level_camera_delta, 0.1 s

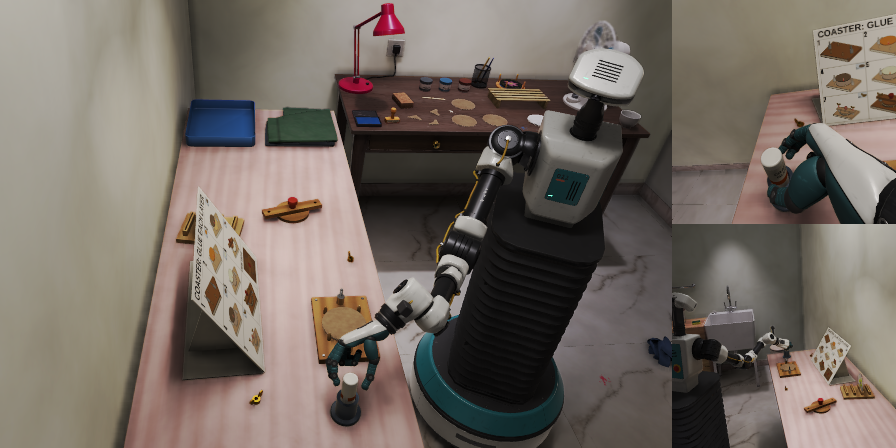R 112 980 735, -9 70 -70, -99 0 13, 45, tips 15 17 124, 24 77 125, 6 77 125, -10 41 66, -21 40 59. Base. Camera 1079, 5 61 79, 100 -8 0

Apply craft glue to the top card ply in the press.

R499508493500500500490t500506500i500495500m500496500r500500500l500500500 B500500500
